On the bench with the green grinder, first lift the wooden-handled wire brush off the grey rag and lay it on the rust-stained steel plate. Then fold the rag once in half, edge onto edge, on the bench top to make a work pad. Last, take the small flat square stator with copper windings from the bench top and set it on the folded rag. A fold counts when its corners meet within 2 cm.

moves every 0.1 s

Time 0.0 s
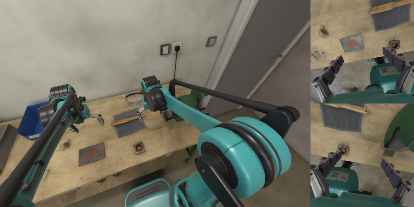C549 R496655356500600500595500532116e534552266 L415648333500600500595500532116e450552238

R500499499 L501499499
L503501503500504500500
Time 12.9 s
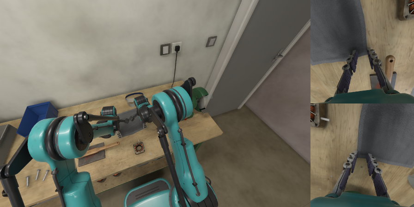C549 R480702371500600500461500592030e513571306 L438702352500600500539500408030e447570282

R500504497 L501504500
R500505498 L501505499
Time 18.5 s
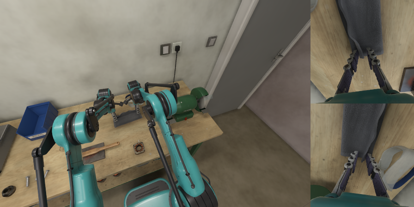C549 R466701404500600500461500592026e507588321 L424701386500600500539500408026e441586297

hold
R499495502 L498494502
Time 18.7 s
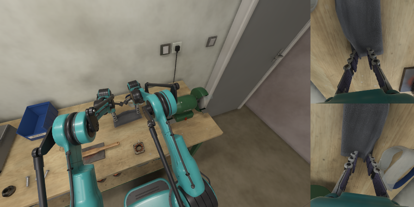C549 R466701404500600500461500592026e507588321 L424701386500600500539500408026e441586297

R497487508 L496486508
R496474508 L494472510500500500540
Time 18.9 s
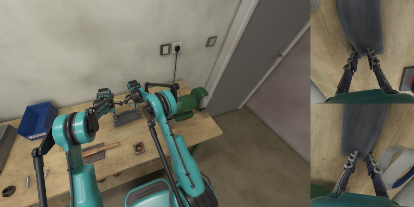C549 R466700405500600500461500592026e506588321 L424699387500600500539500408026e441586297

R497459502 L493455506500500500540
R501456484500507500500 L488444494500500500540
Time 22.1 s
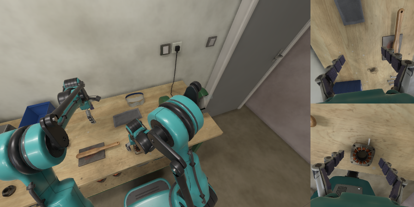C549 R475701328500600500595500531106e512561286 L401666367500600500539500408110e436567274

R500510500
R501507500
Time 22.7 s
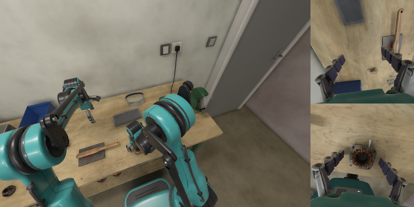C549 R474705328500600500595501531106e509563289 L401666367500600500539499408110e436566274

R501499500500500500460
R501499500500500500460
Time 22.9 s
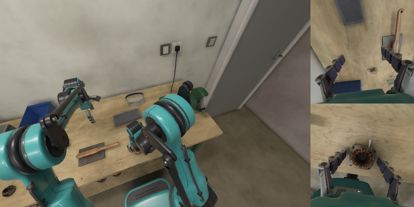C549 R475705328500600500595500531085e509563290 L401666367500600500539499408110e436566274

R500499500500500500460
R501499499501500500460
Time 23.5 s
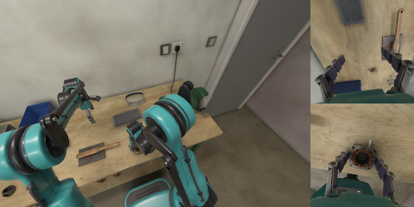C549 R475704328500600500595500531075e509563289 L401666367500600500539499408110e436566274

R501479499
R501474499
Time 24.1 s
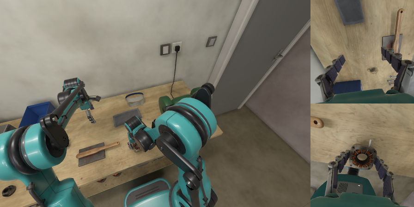C549 R474694328500600500595500531075e516558281 L401666367500600500539499408110e436566274

hold
hold
hold
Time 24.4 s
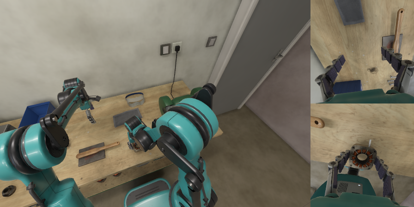C549 R474694328500600500595500531075e517557281 L401666367500600500539499408110e436567274

R497496508
R492495519
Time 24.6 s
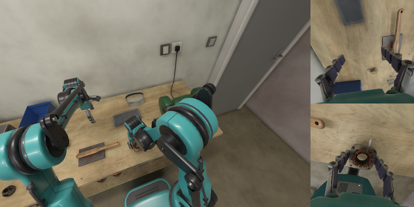C549 R474694329499600500595500531075e517558281 L401666367500600500539500408110e436567274

R485494534500498500500
R480494546
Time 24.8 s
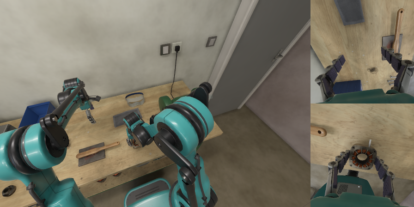C549 R471693335500600500595500532075e516558283 L401666367500600500539500408110e436566274

R476494554501497500500
R474495558501497500500
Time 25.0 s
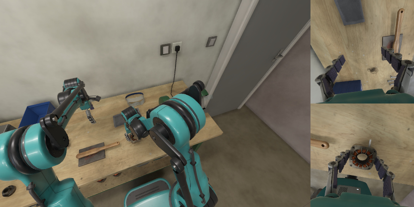C549 R467693344500600500594500533075e514561287 L401666367500600500539500408110e436566274

R474496560501497500500
R474497561501497500500
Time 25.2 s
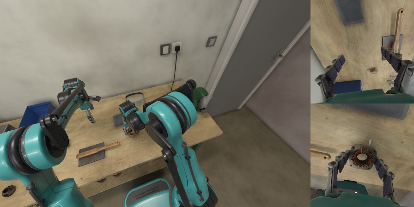C549 R464693351500600500594500534075e511564292 L401666367500600500539500408110e436566274

R473497561501496500500
R473497561
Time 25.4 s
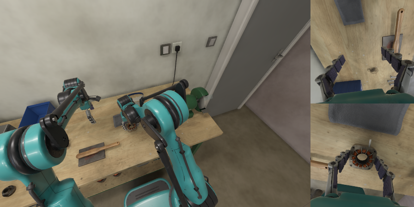C549 R459693364500600500593500537075e508567297 L401666367500600500539500408110e436566274

R473497561501497500500
R473498560501497501500
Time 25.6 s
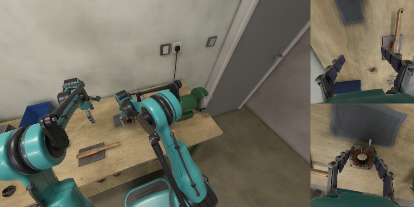C549 R454693374501600500592500538075e505572302 L401666367500600500539500408110e436566274

R475503556501497501500
R478510549
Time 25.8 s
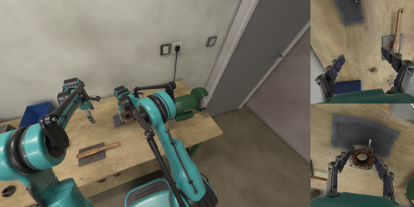C549 R450693383500600499592500540075e502577308 L401666367500600500539500408110e437566274

R485518535
R491523522
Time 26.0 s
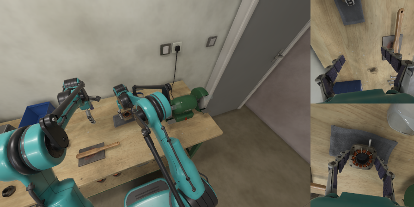C549 R448697389500600500592500540075e500583312 L401666366500600500539500408110e437566273

R496522510
R499517503
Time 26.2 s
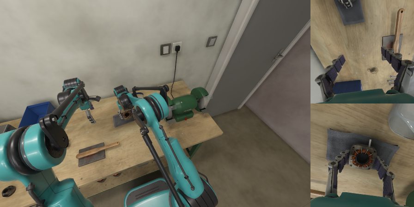C549 R447701391500600500592500540075e499587315 L401666366500600500539499408110e437566273

R500509500
hold
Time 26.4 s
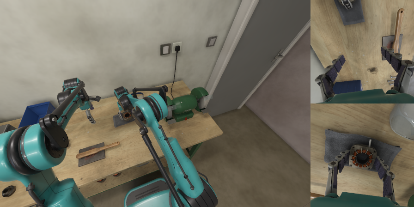C549 R447703391500600500592500540075e498588316 L401666367500600500539500408110e437566273

hold
hold
R501499499500500500527
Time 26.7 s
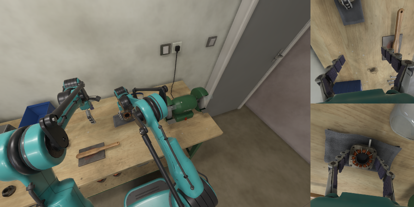C549 R447703391500600500592500540075e498588316 L401666367500600500539499408110e436566274

hold
R501498499
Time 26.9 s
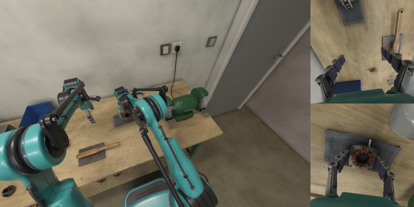C549 R447703391500600500592500540083e498588316 L401666367500600500539499408110e436566274

R501495499
R501486499
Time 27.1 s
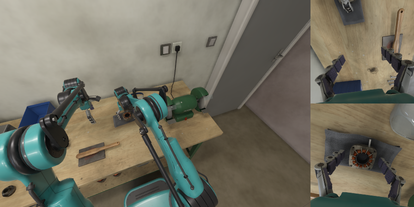C549 R447703391500600500592500540102e498588316 L401666367500600500539499408110e436566274

R501475499
R502460498
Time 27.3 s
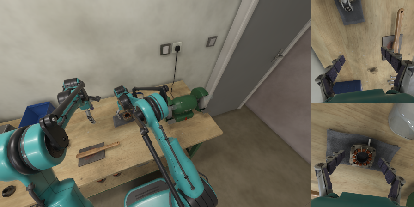C549 R447700391500600500592500540102e499587315 L401666367500600500539499408110e437566274

R505448496
R512442491
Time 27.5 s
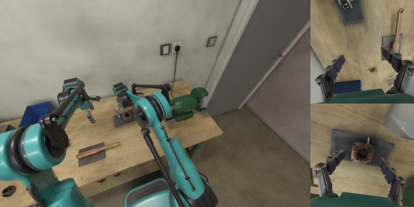C549 R447692391500600500592500540102e500583312 L401666367500600500539499408110e437566274

R519442486
R523449483
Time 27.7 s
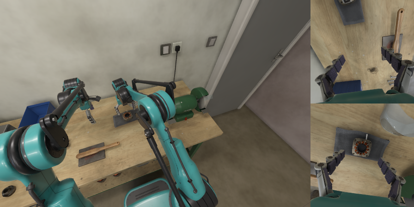C549 R450683389500600500592500540102e504577308 L401666367500600500539499408110e437566274

R524457482
R521467484
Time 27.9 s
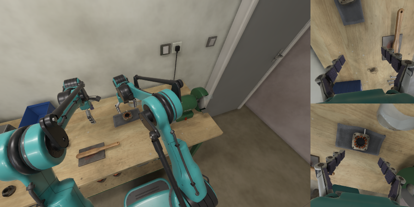C549 R453675386500600500592500540102e507572304 L401666367500600500539499408110e436566274

R517476487
R511485492
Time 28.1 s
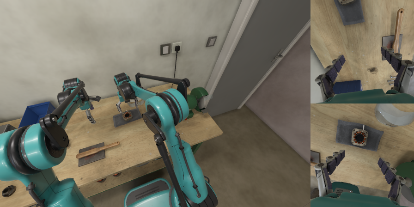C549 R456671384500600501592500540102e510569301 L401666367500600500539499408110e436566274

hold
R502496498
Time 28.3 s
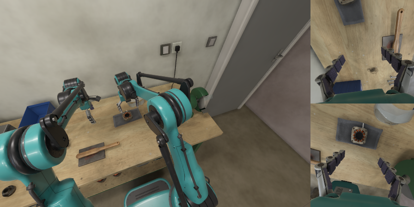C549 R457670383500600500592500540102e511568300 L401666367500600500539499408110e436566274

hold
hold
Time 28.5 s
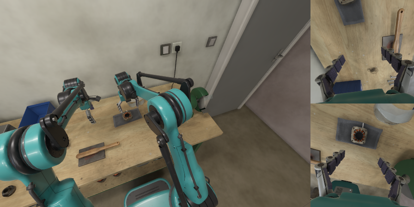C549 R457669383500600500592500540102e511568300 L401666367500600500539499408110e436566274

hold
hold
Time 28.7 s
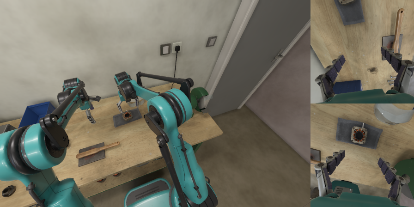C549 R457669383500600500592500540102e511568300 L401666367500600500539499408110e436566274

hold
hold
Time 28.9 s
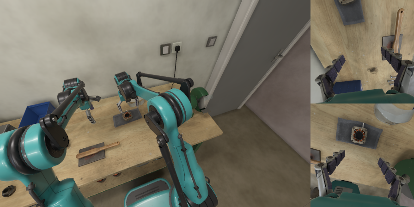C549 R457669383500600500592500540102e511568300 L401666367500600500539499408110e436566274

hold
hold
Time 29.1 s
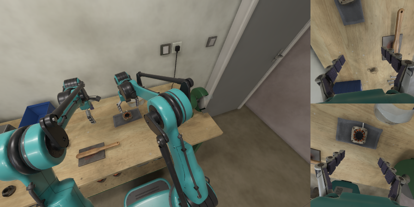C549 R457669383500600500592500540102e511568300 L401666367500600500539499408110e436566274

done
